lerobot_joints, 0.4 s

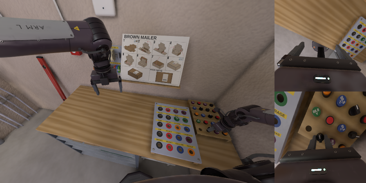R joints 1 100 -48 88 -33 13 -102, 330 -597 82, 17 4 -98, 23 -97 0, 26. L joints 131 14 -120 86 -75 41 157, 513 65 400, 0 0 -100, 0 -100 0, 110. Torso joints 873. Base. Camera 137 -19 738, 71 -13 -69, -18 -98 0
{"right_j1.pos": 1.4, "right_j2.pos": 100.0, "right_j3.pos": -48.1, "right_j4.pos": 88.3, "right_j5.pos": -33.4, "right_j6.pos": 13.4, "right_j7.pos": -102.3, "right_grip.pos": 24, "left_j1.pos": 131.1, "left_j2.pos": 13.7, "left_j3.pos": -119.7, "left_j4.pos": 86.3, "left_j5.pos": -75.1, "left_j6.pos": 40.7, "left_j7.pos": 157.3, "left_grip.pos": 100, "t1.pos": 872.8, "forward.pos": 0.0, "left.pos": 0.0, "turn_left.pos": 0.0}

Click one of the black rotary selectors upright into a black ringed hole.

{"right_j1.pos": 5.1, "right_j2.pos": 108.1, "right_j3.pos": -49.5, "right_j4.pos": 100.3, "right_j5.pos": -33.6, "right_j6.pos": 11.2, "right_j7.pos": -92.9, "right_grip.pos": 0, "left_j1.pos": 131.1, "left_j2.pos": 13.7, "left_j3.pos": -119.7, "left_j4.pos": 86.2, "left_j5.pos": -75.1, "left_j6.pos": 40.7, "left_j7.pos": 157.3, "left_grip.pos": 100, "t1.pos": 872.7, "forward.pos": 0.0, "left.pos": 0.0, "turn_left.pos": 0.0}
